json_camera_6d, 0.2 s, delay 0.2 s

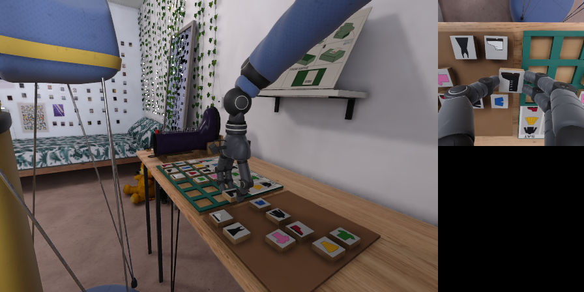R 44 136 610, -3 97 24, -49 -22 85, 44, tips 0 -33 176, 15 33 178, -15 33 178. Camera 1083, 4 -97 -23
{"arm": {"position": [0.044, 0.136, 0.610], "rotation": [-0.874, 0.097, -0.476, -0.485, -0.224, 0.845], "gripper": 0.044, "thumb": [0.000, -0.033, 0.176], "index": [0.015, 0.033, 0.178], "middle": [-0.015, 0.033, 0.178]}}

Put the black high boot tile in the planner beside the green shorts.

{"arm": {"position": [-0.031, 0.114, 0.673], "rotation": [-0.863, 0.097, -0.496, -0.505, -0.218, 0.835], "gripper": 0.029, "thumb": [0.000, -0.012, 0.169], "index": [0.015, 0.017, 0.174], "middle": [-0.015, 0.016, 0.173]}}
